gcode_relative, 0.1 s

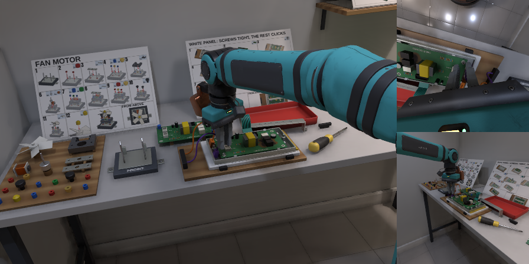R 558 272 87, 0 0 -100, -66 75 0, 16. Camera -210 266 566, 86 9 -50, 5 -100 -8

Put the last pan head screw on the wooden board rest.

G91 G1 X0.1 Y0.0 Z-6.3
